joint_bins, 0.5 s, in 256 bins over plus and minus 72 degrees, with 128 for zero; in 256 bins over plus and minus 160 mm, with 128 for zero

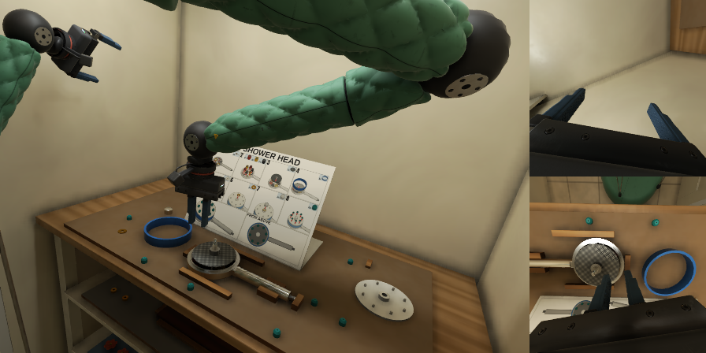R joints 66 78 -107 135 -124 67 -99, 421 -378 127, 0 0 -100, 29 96 0, 24. L joints 13 -5 -29 136 -11 -73 65, 663 -44 474, 93 -31 -22, 0 58 -82, 110. Torso joints 924. Base. Camera -244 -488 486, 95 -6 -32, -2 -99 12

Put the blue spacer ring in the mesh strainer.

129 111 126 112 130 125 131 57 128 128 127 129 127 128 128 255 128 128 128 128
